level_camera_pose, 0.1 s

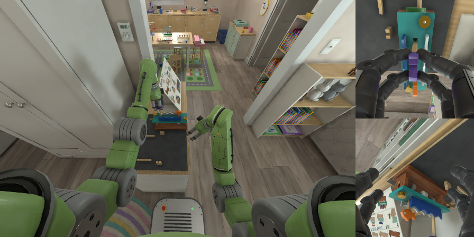R 106 592 381, -24 91 35, -71 8 -70, 100, tips 18 -58 147, 18 58 147, -18 58 147, -18 -58 147. L -120 542 523, 9 100 -1, 0 2 100, 5, tips 18 9 145, 18 -12 146, -18 -13 145, -18 9 146. Base. Camera 754, -1 79 62, 100 1 0
R527648345476591535429508430100t500500500i500500500m500500500r500500500 L470635381509600499500502600005t500500500i500500500m500500500r500500500 B500500500

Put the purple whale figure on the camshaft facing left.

Ri500501500 L481636381509600500500500600000t500473482i500539473m500540473r500461472
